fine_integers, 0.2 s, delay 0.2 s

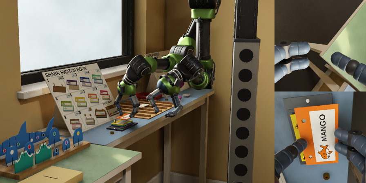R 411 286 823, 0 0 -100, -96 28 0, 39, tips 0 -28 145, 12 28 147, -12 28 147. L 197 641 908, 14 50 -85, 87 35 35, 27, tips 0 23 129, 12 -22 131, -12 -22 131. Base. Camera -15 2164 1270, 19 -97 -18, -98 -20 0
41099,28556,82316,18884,-25079,-6,3913,0,-2777,14542,1151,2850,14671,-1152,2843,14680,19731,64094,90782,-15261,-24455,-7784,2718,0,2270,12947,1151,-2158,13071,-1152,-2158,13071,0,0,0

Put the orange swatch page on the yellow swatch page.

42932,29290,81305,18944,-24948,-172,2411,0,-1611,14248,1151,1923,14474,-1152,1874,14459,19752,64127,90757,-15260,-24465,-7805,2799,0,2281,12958,1151,-2169,13059,-1151,-2169,13059,4,1,0
